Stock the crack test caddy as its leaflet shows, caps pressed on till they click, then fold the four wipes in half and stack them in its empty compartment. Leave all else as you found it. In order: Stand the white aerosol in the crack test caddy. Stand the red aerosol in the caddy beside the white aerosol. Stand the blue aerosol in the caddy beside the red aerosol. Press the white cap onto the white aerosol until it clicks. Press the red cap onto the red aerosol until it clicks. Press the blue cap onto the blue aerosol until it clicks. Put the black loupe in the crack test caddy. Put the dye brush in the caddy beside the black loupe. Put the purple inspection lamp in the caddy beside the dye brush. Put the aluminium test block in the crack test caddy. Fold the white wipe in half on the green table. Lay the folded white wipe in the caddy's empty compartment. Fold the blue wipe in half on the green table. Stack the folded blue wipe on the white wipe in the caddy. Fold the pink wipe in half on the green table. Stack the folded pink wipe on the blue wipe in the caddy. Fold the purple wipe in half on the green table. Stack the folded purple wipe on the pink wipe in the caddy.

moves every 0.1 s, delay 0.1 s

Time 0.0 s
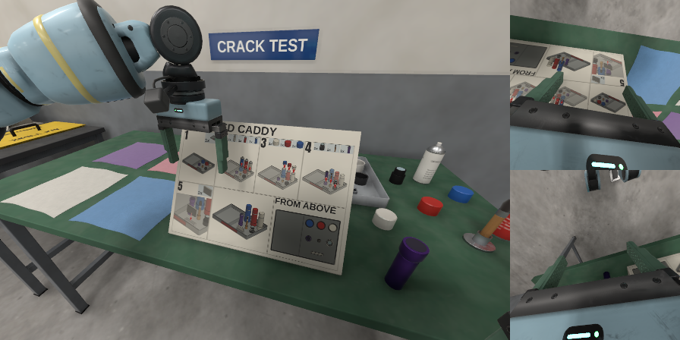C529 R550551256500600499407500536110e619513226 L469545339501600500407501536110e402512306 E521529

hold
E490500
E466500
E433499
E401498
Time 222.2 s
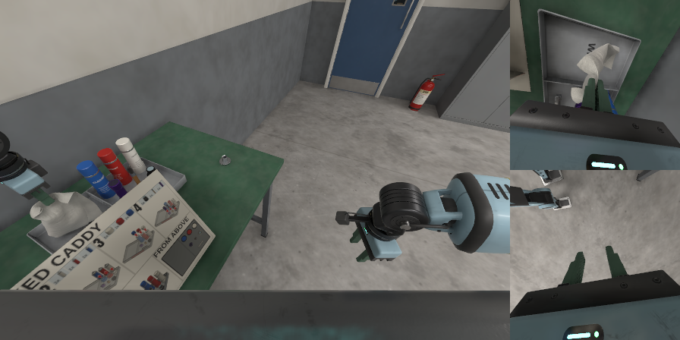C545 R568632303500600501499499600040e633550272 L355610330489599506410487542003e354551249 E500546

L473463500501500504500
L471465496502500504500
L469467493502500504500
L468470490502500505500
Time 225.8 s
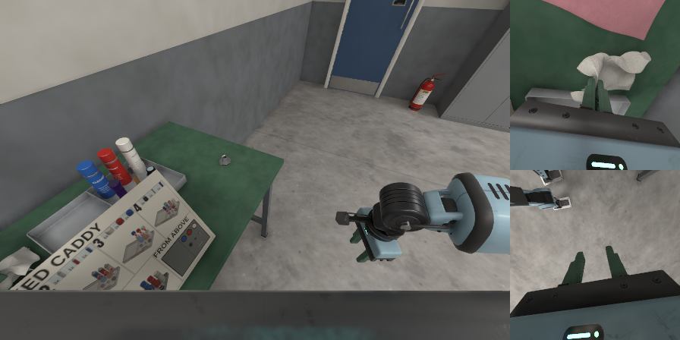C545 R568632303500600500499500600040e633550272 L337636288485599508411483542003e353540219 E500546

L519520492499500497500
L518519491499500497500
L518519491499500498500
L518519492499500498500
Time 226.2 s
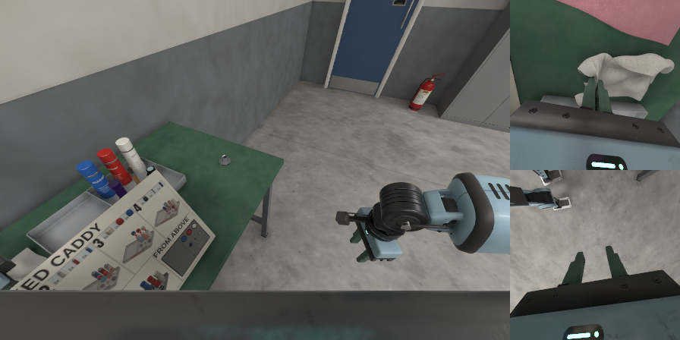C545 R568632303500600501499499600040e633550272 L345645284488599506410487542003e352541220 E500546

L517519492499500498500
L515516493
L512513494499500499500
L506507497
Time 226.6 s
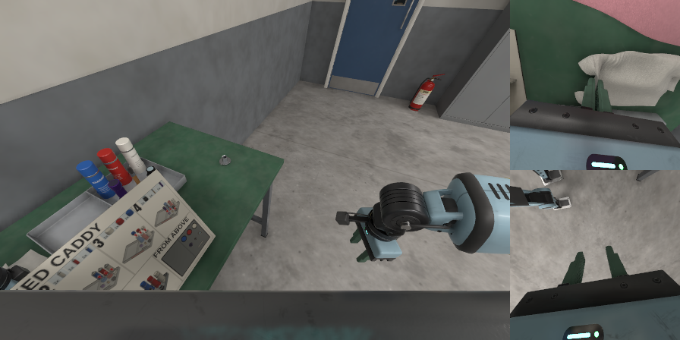C545 R568632303500600501499499600040e633550272 L352652281490599505410489542003e352543223 E500546

L502502499
hold
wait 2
L502501499500500499507
L504501498500500499516
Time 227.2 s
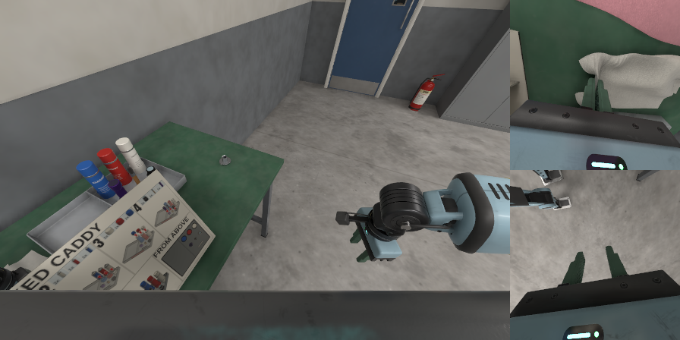C545 R568632303500600501499499600040e633550272 L353653281491599504410490542003e352544224 E500546

L505501497500500500500
L505501497500500500510
L505502498
L505501498500500500508
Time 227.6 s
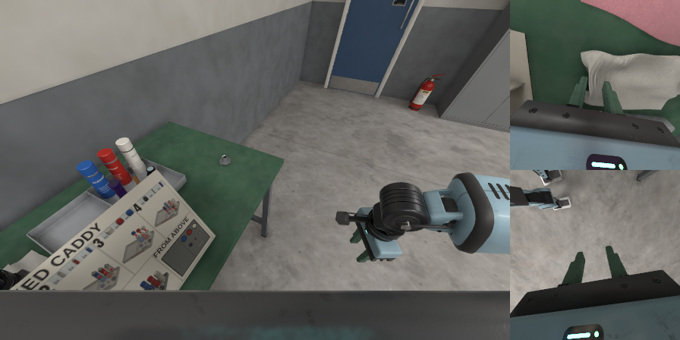C545 R568632303500600501499499600040e633550272 L355654280491600504410490542029e352543224 E500546

L506499498
L505495497500500500509
L506488497
L506482497500500500509
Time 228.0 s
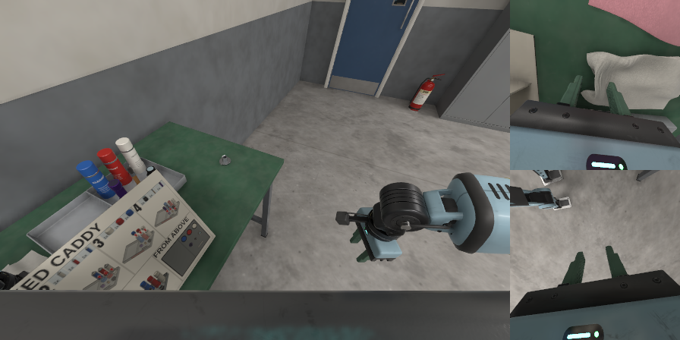C545 R568632303500600501499499600040e633550272 L357652278491600504410490542046e352543223 E500546

L503478498500500499500
L499476499499500498510
L492474500498500496500e503495484
L487474500497500494505
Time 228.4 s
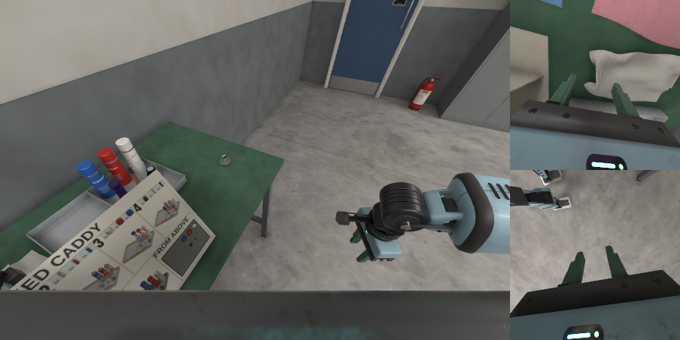C545 R568632303500600501499499600040e633550272 L358644278492600504410491542065e353539217 E500546

L487478500497500495500
L491484501498500496500
L495492501
L498497500
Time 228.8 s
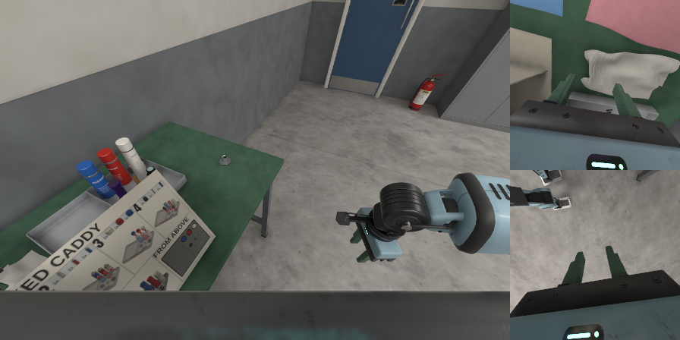C545 R568631303500600501499499600040e633550272 L353634278500600500410500543070e354537213 E500546

hold
hold
L495502505500500500497
L488504511500499500490
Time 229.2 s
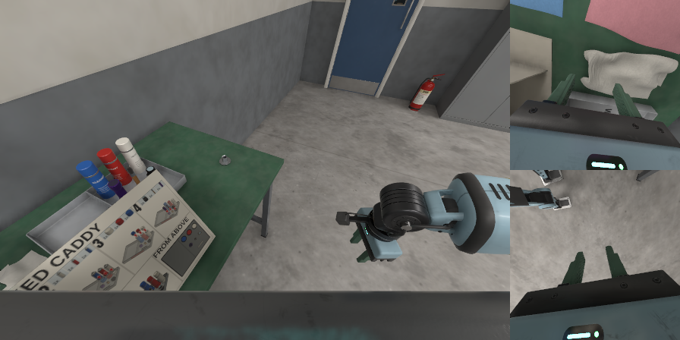C545 R568631303500600501499499600040e633550272 L353634278500600500410500543070e354537212 E500546

L480507518
L474508524500498499493
L471509527499498499500
L469510528499498500493
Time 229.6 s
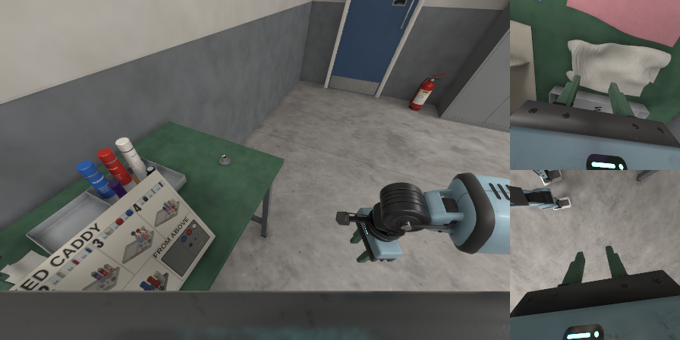C545 R568631303500600501499499600040e633550272 L343637286501600500409501540053e352540219 E500546

L469510529500498500500
L468510528500498499492
L469510528500498499500
L471512526500498500500
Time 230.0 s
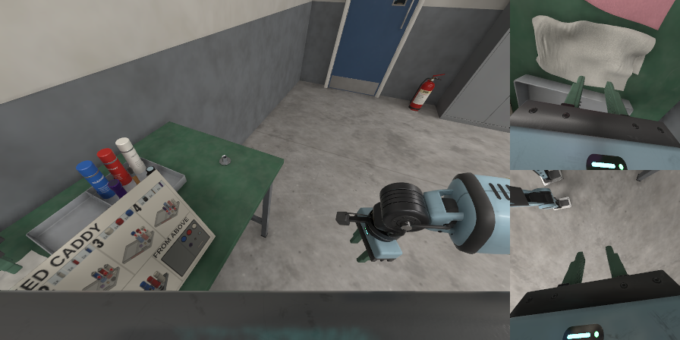C545 R568631303500600501499499600040e633550272 L330641299503600499407503538038e352548234 E500546

L476514521
L480517515
L485520509
L488521506500499501497
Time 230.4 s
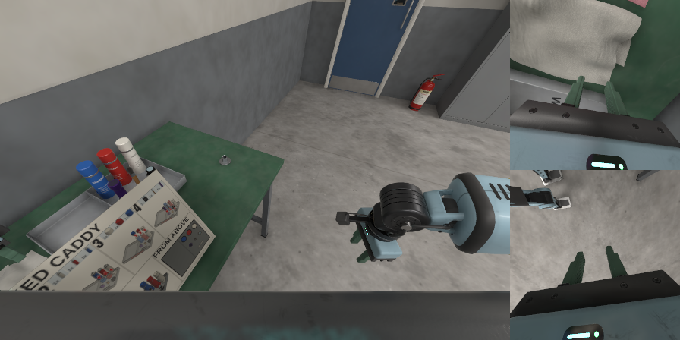C545 R568631303500600501499499600040e633550271 L320648307503600499407503537038e355556248 E500546

L491519504500499500497
L494515503500500500500
L497509502
hold
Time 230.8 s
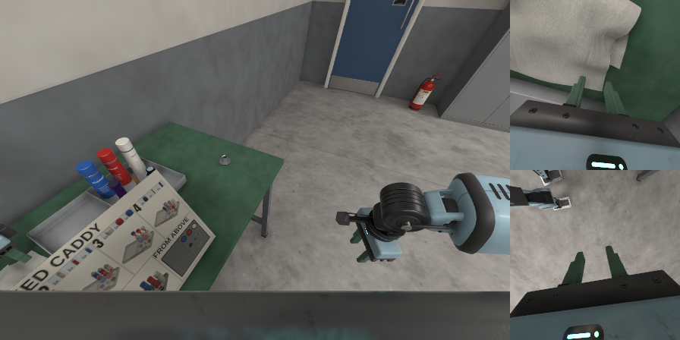C545 R568631303500600501499499600040e633550271 L317655309503600499407503536035e359564256 E500546

hold
hold
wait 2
L498503501
L497506501
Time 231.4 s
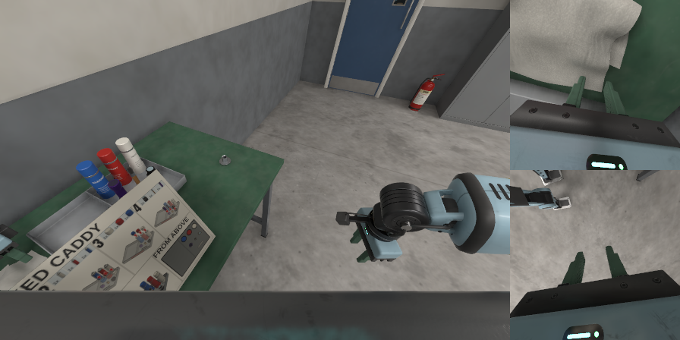C545 R568631303500600501499499600040e633550272 L316656309503600499407503536035e359564257 E500546

L498507501
L499506501
L500504500
hold
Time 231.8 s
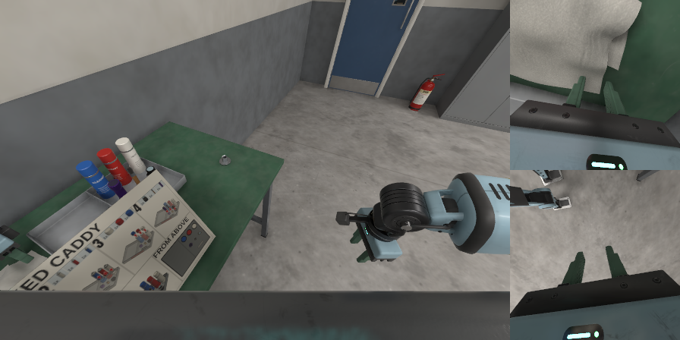C545 R568631303500600501499499600040e633550272 L316658309503600499407503536035e361567260 E500546

L500501500
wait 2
L500502500
hold
L500503500
hold
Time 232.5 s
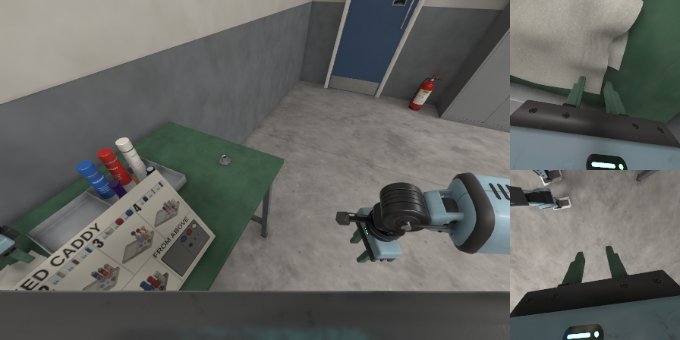C545 R568631303500600501499499600040e633550272 L315658309503600499407503536035e361568260 E500546

hold
L502503499500500500489
L505503498500500500477
L507503497
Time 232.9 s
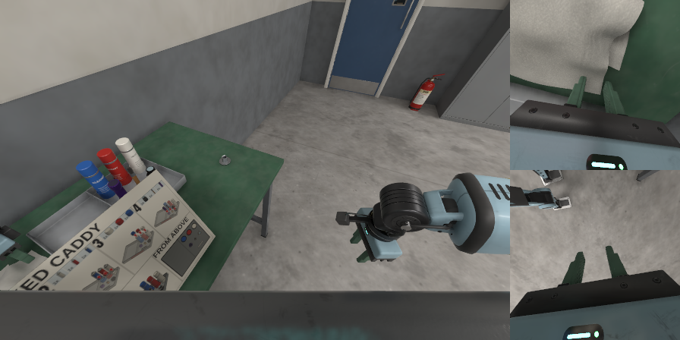C545 R568632303500600501499499600040e633550272 L316658309503600499407504536026e361568260 E500546

L506503498500500500490
L507503498500501500492e497493496
L508503497500501500493
L507503498499500500493
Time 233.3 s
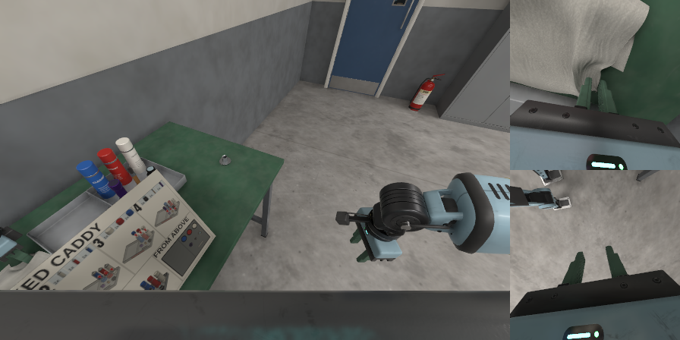C545 R568632303500600501499499600040e633550272 L318658309502600500407502536013e359565257 E500546

L505504499499500499494
hold
hold
hold
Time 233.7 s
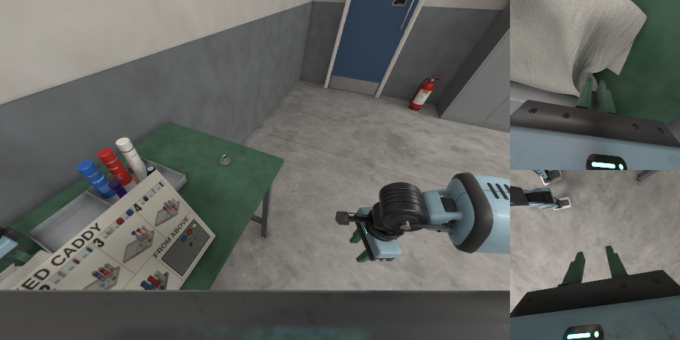C545 R568632303500600501499499600040e633550272 L319658308502600500407502536012e358564256 E500546

L503500499499500499507
L503495499499500499511
L503490500
L502486500500500500518
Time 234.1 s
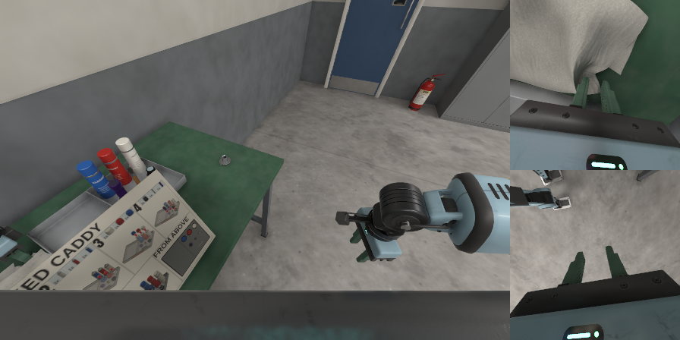C545 R568632303500600501499499600040e633550272 L320657308503600499407503536023e358563256 E500546

L505487497501498501500
L508490496501497501521
L509491495500496501500
L510492495500495501515
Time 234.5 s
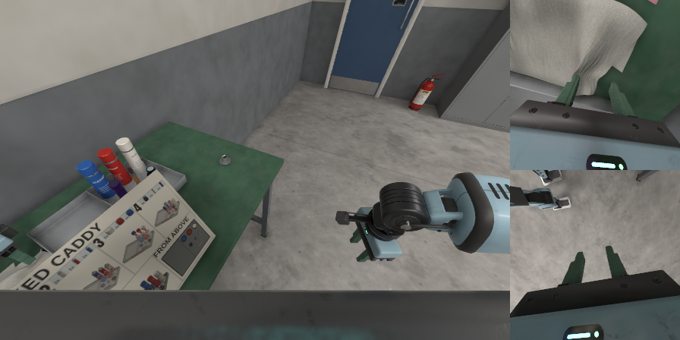C545 R568632303500600501499499600040e633550272 L322651307502600500406502533058e355558250 E500546

L510494495500495501500
L509495496501496501500
hold
L501499499
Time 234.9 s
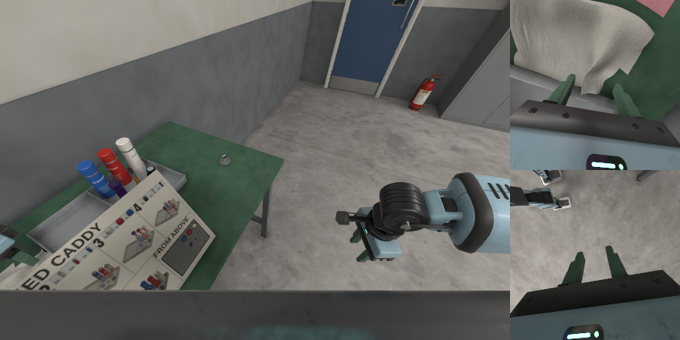C545 R568632303500600501499499600040e633550272 L326649305500600501404500527070e354554245 E500546

hold
hold
L500504499
L500509499499500500496
L501512499
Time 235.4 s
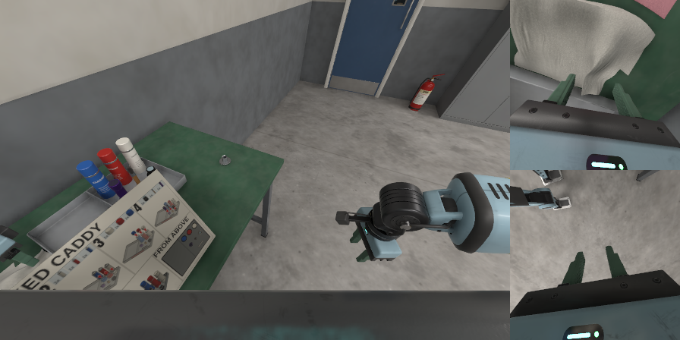C545 R568632303500600501499499600040e633550272 L326650305500600500404500527070e354554244 E500546

L501512499500500500496
L500512498
L501511499
L501510499
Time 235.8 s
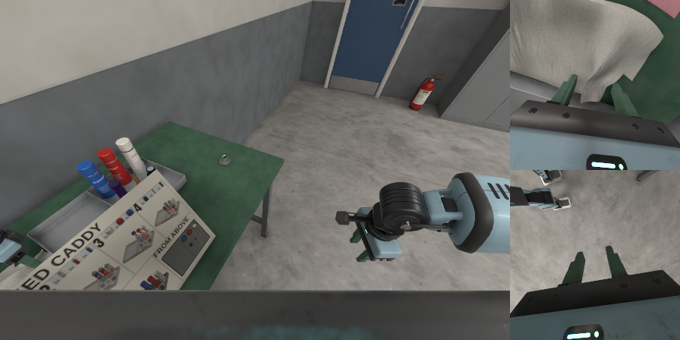C545 R568632303500600501499499600040e633550272 L326655304500600500404500527064e354556246 E500546

L500509499
L500506499
hold
L500500500
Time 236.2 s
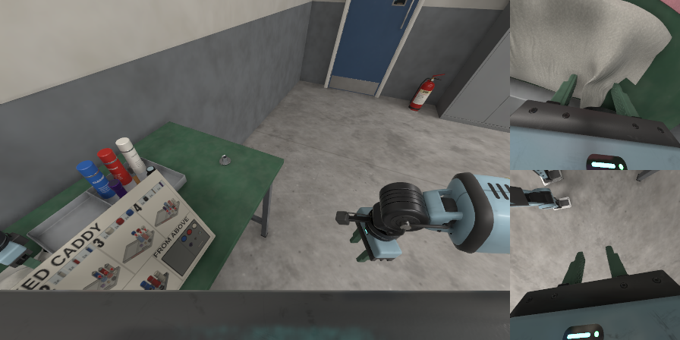C545 R568632303500600501499499600040e633550272 L326658304500600500404500527064e355558248 E500546

L500500500500500500497
L500500500500500500490
L500500500500500500460
L500500500500500500460
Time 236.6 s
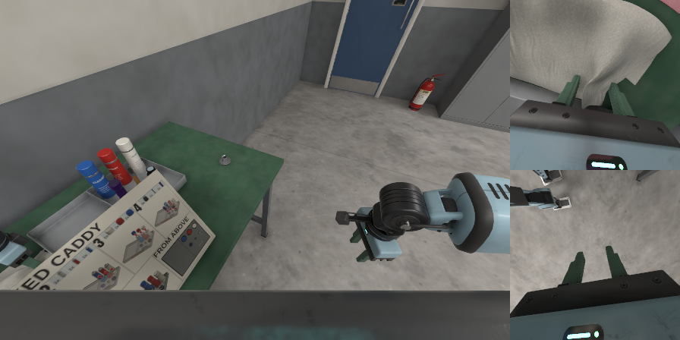C545 R568632303500600501499499600040e633550272 L326658304500600500404500527054e355558248 E500546

L500500500500500500460
hold
hold
hold
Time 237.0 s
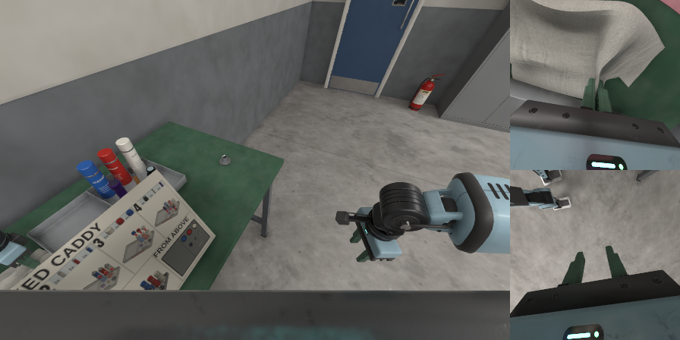C545 R568632303500600501499499600040e633550272 L326658304500600500404500527003e355558248 E500546

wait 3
L500494497
L500487494
L500480490
L501476487
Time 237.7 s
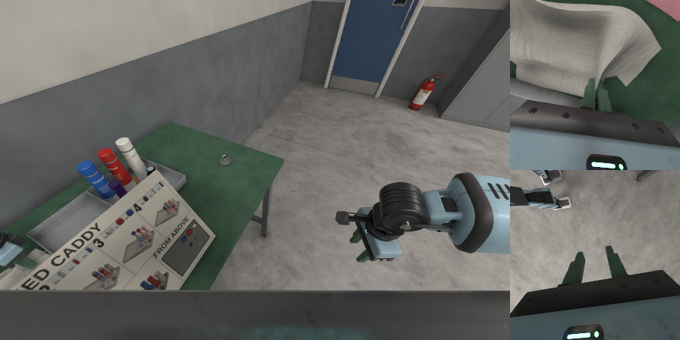C545 R568632303500600501499499600040e633550272 L326655303500600500404500527003e354556245 E500546

L501474486
L500475487
L500479490
L500485492
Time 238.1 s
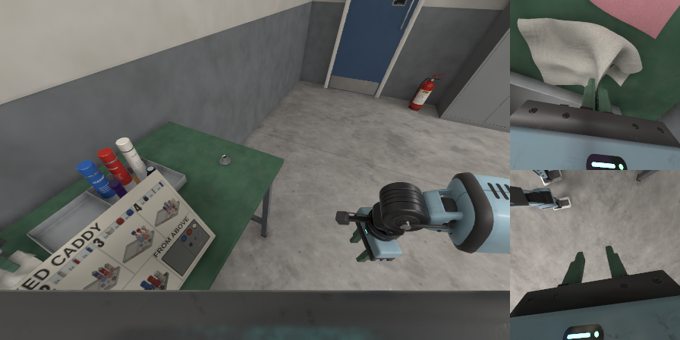C545 R568632303500600501499499600040e633550272 L327645297500600500404500527003e352549236 E500546

L500493496
L500498499
hold
hold
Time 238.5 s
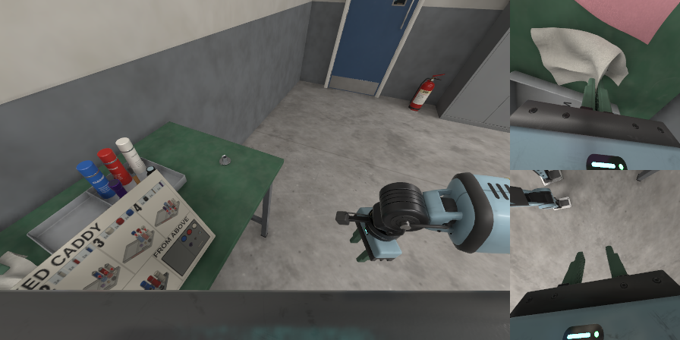C545 R568632303500600501499499600040e633550272 L327641295500600500404500527003e352547233 E500546

hold
L502493500
L504484500500501500500
L507473499500503500500
L510464500500504500500
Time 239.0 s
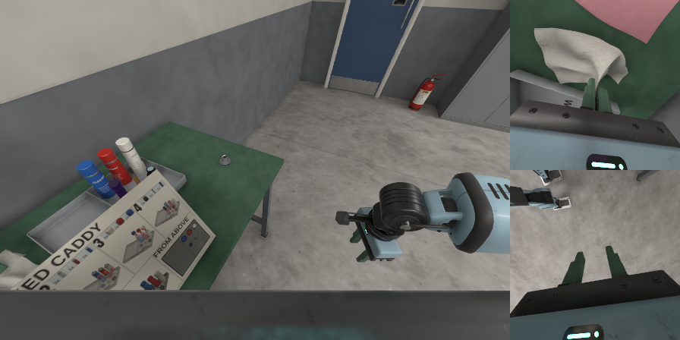C545 R568632303500600501499499600040e633550272 L327637295500600500404500527003e352546231 E500546

L511459500500504500500
L511458499500504500500e501493482
L511456499500504500500e501497484
L511457500499504499500e501496490
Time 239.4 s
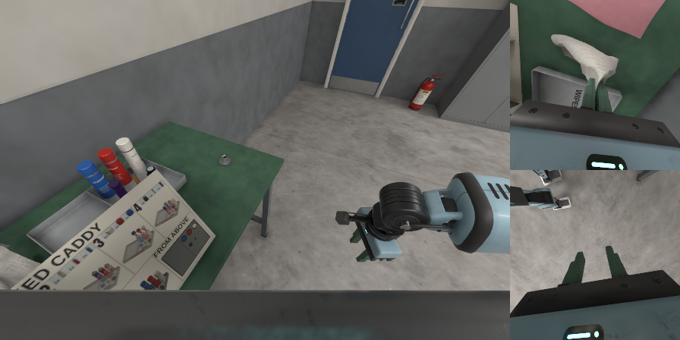C545 R568632304500600501499499600040e633550272 L332620295500600501406499533003e352542223 E500546

L511458500499505499500e501496492
L512457501500505500500
L515458504500504500500
L518461507499503500500
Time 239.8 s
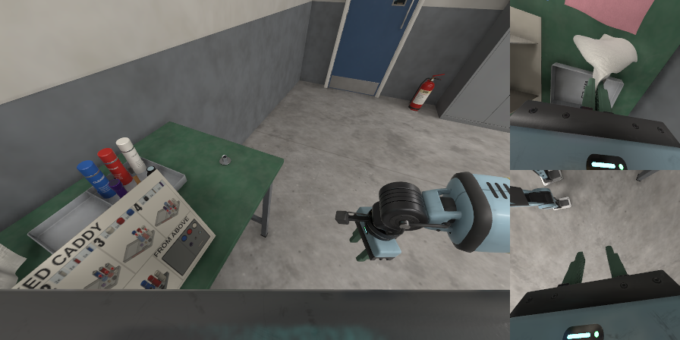C545 R568632304500600501499499600040e633550272 L337601295500600501408500540003e353540219 E500546

L522465514
L526469519500501500500
L528473522
L529474523
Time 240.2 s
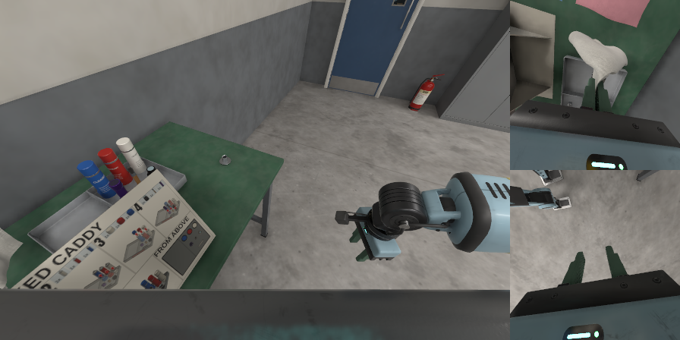C545 R568632304500600501499499600040e633550272 L346586300500600500409500542003e352541224 E500546

L529475523
L529475523
L528476522
L525478521
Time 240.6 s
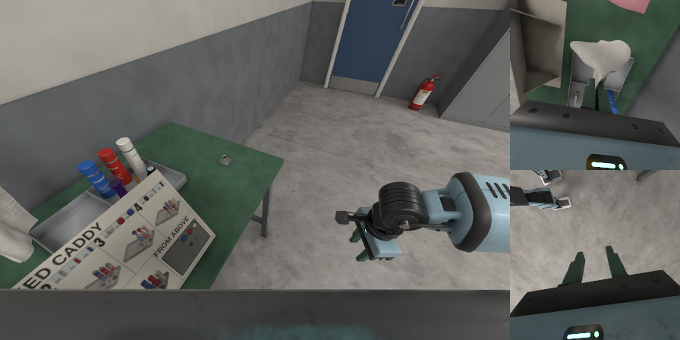C545 R568632304500600501499499600040e633550272 L359575310500600500410500543003e352543236 E500546

L519483516
L513489510
L507494505
hold
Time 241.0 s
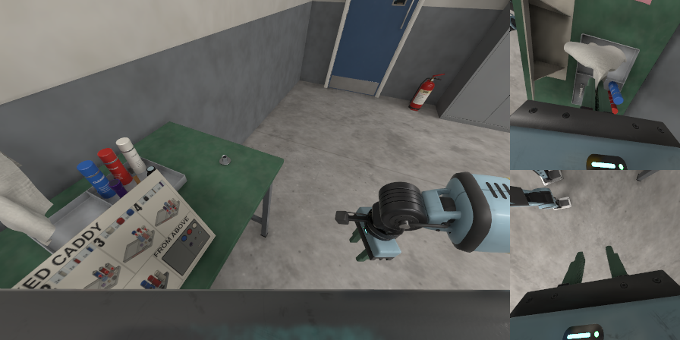C545 R568632304500600501499499600040e633550272 L367567317500600500409500543003e354544247 E500546

hold
hold
hold
hold
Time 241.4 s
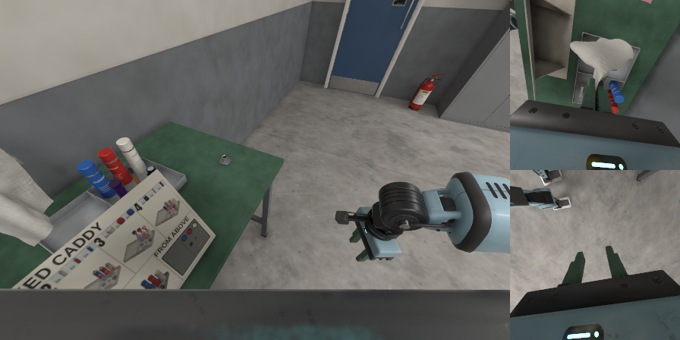C545 R568632304500600501499499600040e633550272 L368566318500600500409500543003e354544248 E500546

hold
hold
hold
hold
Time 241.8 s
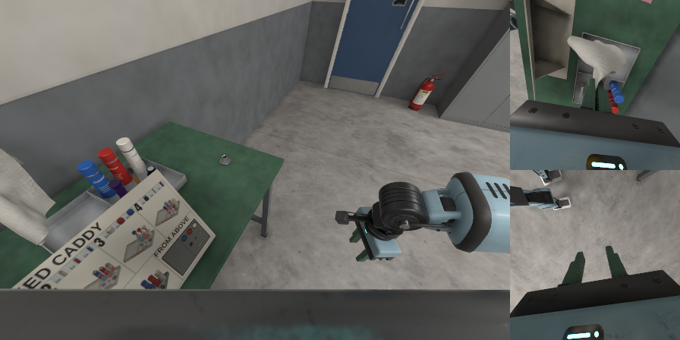C545 R568632304500600501499499600040e633550272 L368567318500600500410500543003e354544248 E500546

hold
hold
hold
hold
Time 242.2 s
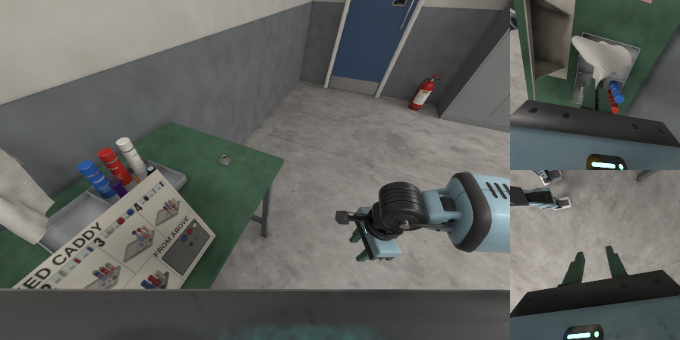C545 R568632304500600501499499600040e633550272 L368567317500600500410500543003e354544248 E500546

hold
hold
hold
hold
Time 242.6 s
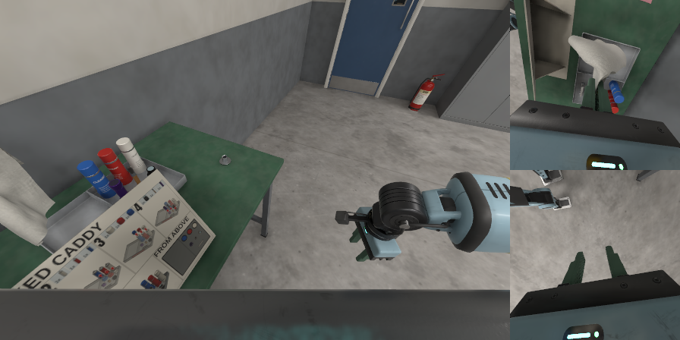C545 R568632304500600501499499600040e633550272 L368567317500600500410500543003e354544248 E500546

hold
hold
hold
hold
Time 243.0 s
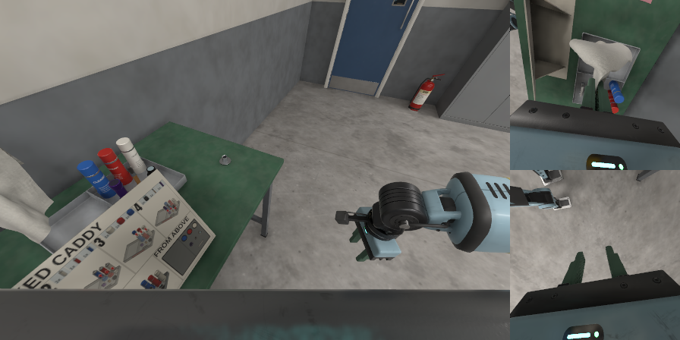C545 R568632304500600501499499600040e633550272 L368567317500600500410500543003e354544248 E500546

hold
hold
hold
hold
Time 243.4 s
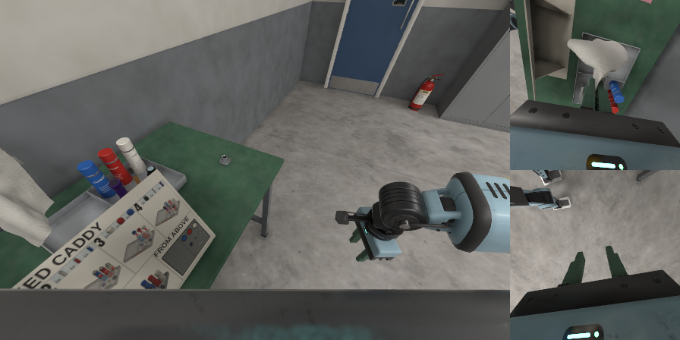C545 R568632304500600501499499600040e633550272 L368567317500600500410500543003e354544248 E500546

hold
hold
hold
B499501501
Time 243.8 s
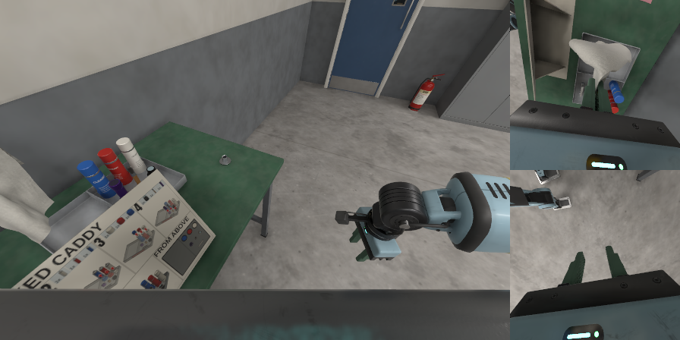C545 R568632304500600501499499600040e633550272 L368567318500600500410500543003e354544248 E500546

B495504506
B488509515
B481515525
B474520534
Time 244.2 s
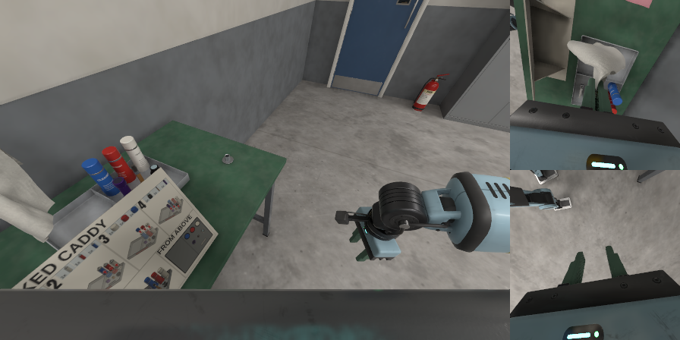C545 R567632303500600500499500600040e632550271 L368567317500600500410500543003e353543247 E500546

B467524542
B462527549
B458530554
B456532557
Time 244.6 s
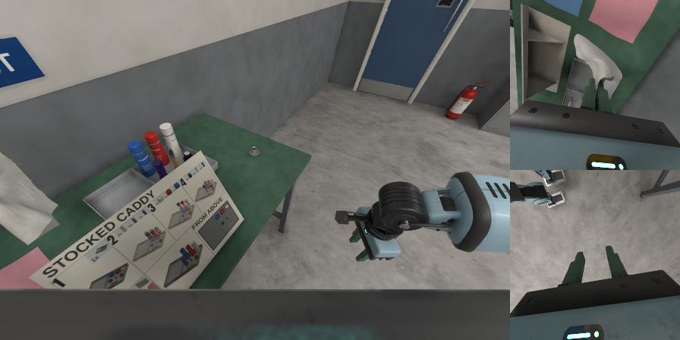C545 R568632304500600500499500600040e633550272 L368567317500600500410500543003e354544248 E500546

B454533559
B454533559
B455532558
B457531555
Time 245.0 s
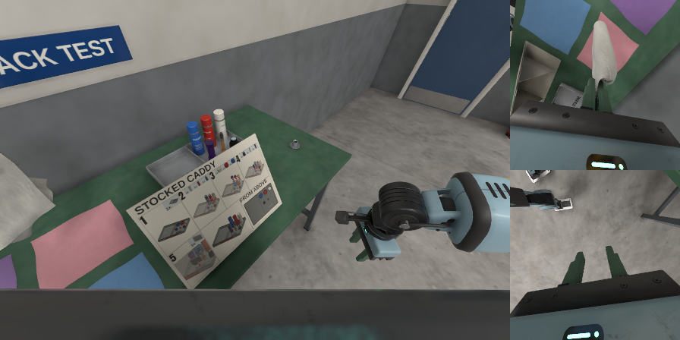C545 R568632304500600500499500600040e633550272 L368567318500600500410500543003e354544248 E500546

B461528550
B466525544
B472521537
B478517529
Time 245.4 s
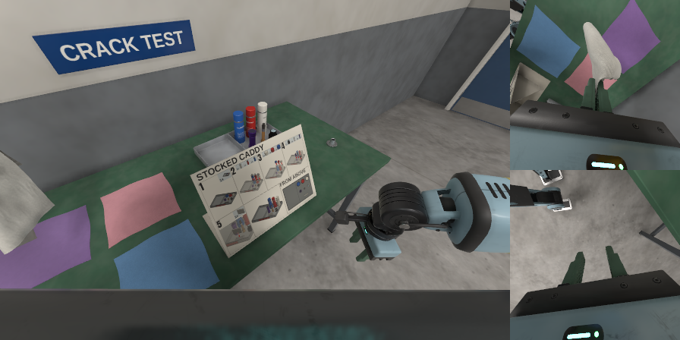C545 R568632304500600501499499600040e634550273 L368567318500600501410500543003e354544249 E500546

B485511520
B493506510
B498503504
B500504504
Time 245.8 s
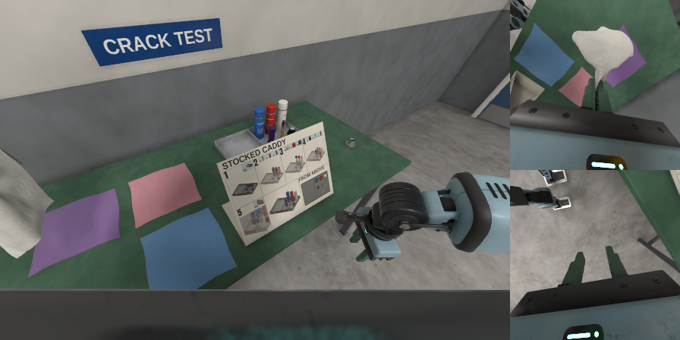C545 R568632304500600501499499600040e634550273 L368567318500600501410500543003e354544249 E500546

B499508508
B498513513
B497517518
B496521522
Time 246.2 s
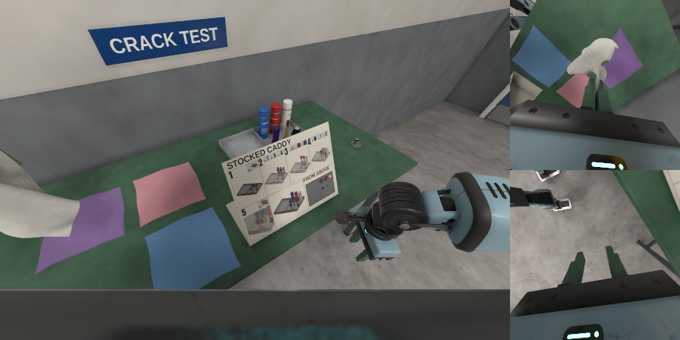C545 R567632304500600500499500600040e632550272 L368566317500600500410500543003e353544248 E500546

B495524525
B494527528
B494530531
B494533534
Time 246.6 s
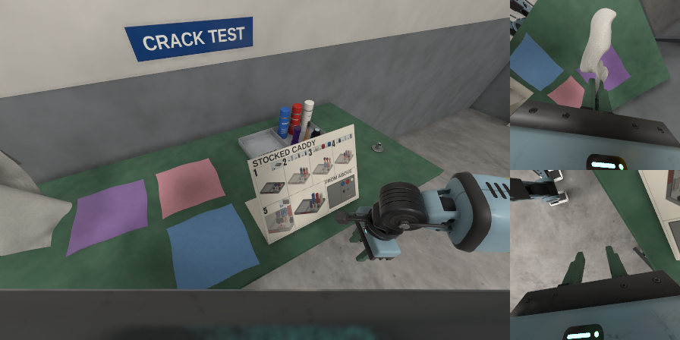C545 R567632304500600500499500600040e633550272 L368566317500600500410500543003e354544248 E500546

B494535536
B493536537
B493537538
B492537539
